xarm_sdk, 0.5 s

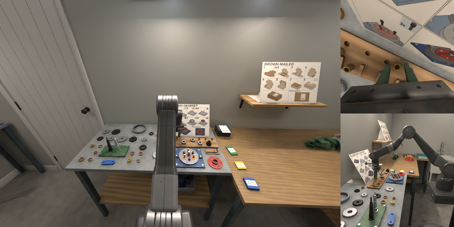R 690 -138 889, 0 0 -100, 42 -91 0, 35. Base. Camera -76 -9 1553, 87 -8 -49, -9 -100 0
arm.set_servo_cartesian([690.0, -137.6, 888.8, -179.9, 0.0, 25.0])
arm.set_gripper_position(274)
base.move(0.0, 0.0, 0.0)

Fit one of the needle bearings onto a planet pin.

arm.set_servo_cartesian([690.2, -137.9, 886.7, -179.9, 0.1, 25.0])
arm.set_gripper_position(81)
base.move(0.0, 0.2, 0.0)
